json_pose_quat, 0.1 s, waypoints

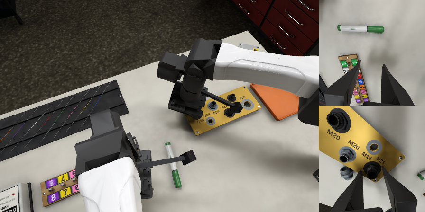R 427 -27 37, 5 3 -100, -67 75 -1, 47. L 321 210 100, 0 -1 -100, -88 47 -1, 51. Camera 241 217 612, 42 -23 -88, -52 -85 -3
{"right": {"position": [0.427, -0.027, 0.037], "rotation": [0.030, -0.357, 0.934, 0.005], "gripper": 0.047}, "left": {"position": [0.321, 0.210, 0.100], "rotation": [0.000, 0.513, -0.858, 0.005], "gripper": 0.051}}

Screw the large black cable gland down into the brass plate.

{"right": {"position": [0.431, -0.026, 0.034], "rotation": [0.015, -0.624, 0.781, -0.004]}, "left": {"rotation": [-0.006, 0.512, -0.859, 0.008]}}
